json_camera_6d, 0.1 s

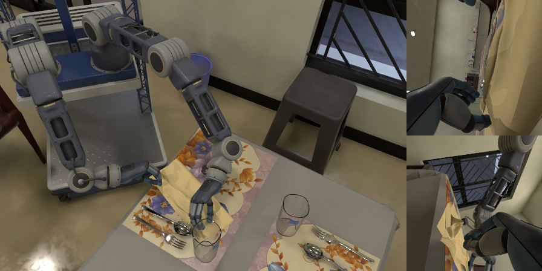R -138 134 1046, 69 55 47, 67 -74 -10, 0, tips 12 35 104, 18 43 106, 3 41 105, -11 42 102. L -1 242 982, 7 99 11, 70 -13 70, 36, tips 12 -15 105, 17 -63 105, 3 -64 105, -10 -64 102. Camera 937, 2 -63 -77
{"right": {"position": [-0.138, 0.134, 1.046], "rotation": [-0.292, -0.384, 0.876, 0.667, -0.738, -0.101], "gripper": 0.000, "thumb": [0.012, 0.035, 0.104], "index": [0.018, 0.043, 0.106], "middle": [0.003, 0.041, 0.105], "ring": [-0.011, 0.042, 0.102]}, "left": {"position": [-0.001, 0.242, 0.982], "rotation": [-0.711, -0.028, 0.703, 0.700, -0.131, 0.702], "gripper": 0.036, "thumb": [0.012, -0.015, 0.105], "index": [0.017, -0.063, 0.105], "middle": [0.003, -0.064, 0.105], "ring": [-0.010, -0.064, 0.102]}}

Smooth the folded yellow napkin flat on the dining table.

{"right": {"position": [-0.138, 0.134, 1.046], "rotation": [-0.292, -0.384, 0.876, 0.667, -0.738, -0.101], "gripper": 0.000, "thumb": [0.013, 0.038, 0.103], "index": [0.018, 0.040, 0.105], "middle": [0.003, 0.041, 0.105], "ring": [-0.011, 0.043, 0.102]}, "left": {"position": [-0.001, 0.242, 0.982], "rotation": [-0.711, -0.029, 0.703, 0.700, -0.131, 0.702], "gripper": 0.036, "thumb": [0.013, -0.015, 0.105], "index": [0.017, -0.063, 0.105], "middle": [0.003, -0.064, 0.105], "ring": [-0.010, -0.064, 0.102]}}
